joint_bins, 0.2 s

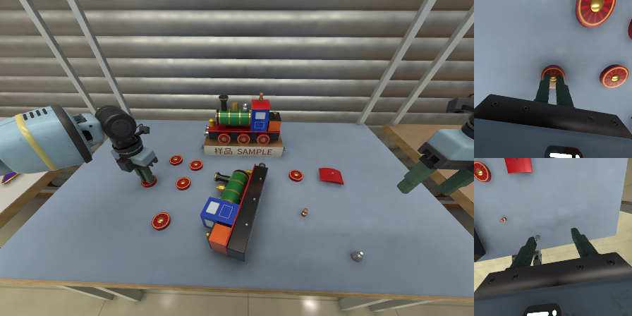R joints 149 71 -101 115 -76 98 -135, 441 -363 179, 0 1 -100, 0 -100 -1, 70. L joints 121 50 -95 89 89 -83 23, 569 314 22, 0 0 -100, -29 -96 0, 14. Torso joints 325. Base. Camera 222 3 451, 73 3 -69, 4 -100 0

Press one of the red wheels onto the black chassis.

128 128 128 128 128 128 128 163 131 127 130 129 131 123 125 0 128 128 128 128
